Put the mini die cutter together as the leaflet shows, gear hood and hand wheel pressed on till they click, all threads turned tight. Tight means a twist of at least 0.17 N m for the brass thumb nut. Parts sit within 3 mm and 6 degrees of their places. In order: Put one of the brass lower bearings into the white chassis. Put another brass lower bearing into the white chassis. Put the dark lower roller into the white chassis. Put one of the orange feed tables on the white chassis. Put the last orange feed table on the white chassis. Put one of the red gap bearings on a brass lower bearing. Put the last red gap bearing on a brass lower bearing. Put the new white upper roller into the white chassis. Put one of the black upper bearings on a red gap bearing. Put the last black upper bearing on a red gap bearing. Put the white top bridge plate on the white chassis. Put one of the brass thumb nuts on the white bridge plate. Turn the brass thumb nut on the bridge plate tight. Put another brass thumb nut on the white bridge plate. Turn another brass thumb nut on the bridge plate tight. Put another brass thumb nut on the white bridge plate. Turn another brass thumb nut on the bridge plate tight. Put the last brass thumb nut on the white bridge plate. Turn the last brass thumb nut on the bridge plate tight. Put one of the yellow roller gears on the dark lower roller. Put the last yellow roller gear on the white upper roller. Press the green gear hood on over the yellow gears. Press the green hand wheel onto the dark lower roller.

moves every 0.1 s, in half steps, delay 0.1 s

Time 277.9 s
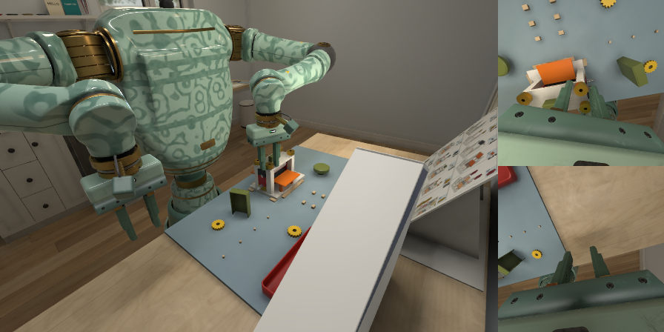C529 R447575329500600500426500432034e377504323 L509584398499600500412499453032e556520453

L499500502500474500500
hold
hold
L500498500500502500468
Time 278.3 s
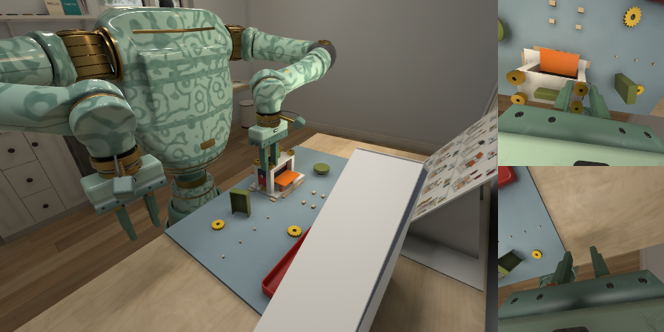C529 R447575330500600500426500432034e377504323 L509585399498600500430499429032e557519453

hold
hold
hold
L500498500500508500500
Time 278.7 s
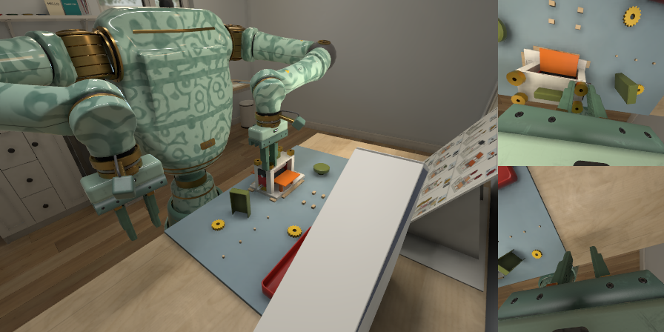C529 R447575330500600500426500432034e377504323 L509585398498600500429499429023e557519453

L500498500500544500500
L500498500500584500500
L500498500500606500500e497526505
L500498500500612500500
